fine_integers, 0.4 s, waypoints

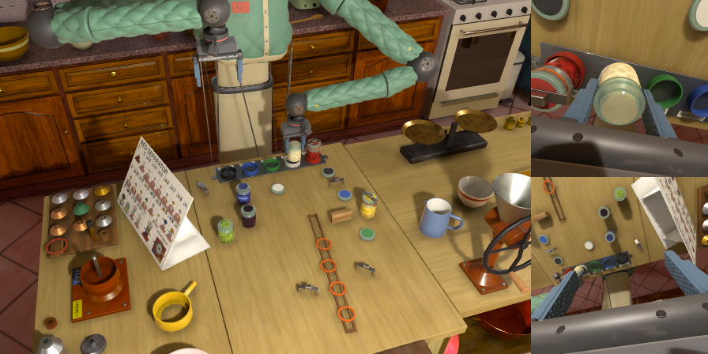R 613 -192 578, 0 0 -100, 0 -100 0, 110. L 373 119 95, 0 0 -100, 7 -100 0, 54. Base. Camera 1899 -335 1297, -74 16 -65, 22 98 0
61280,-19162,57798,31405,-6,-34,11000,37344,11935,9456,31366,1023,56,5353,0,0,0

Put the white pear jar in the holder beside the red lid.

61268,-19185,57797,31399,-6,-52,11000,35920,11895,8698,31374,885,24,4357,-5,2,2
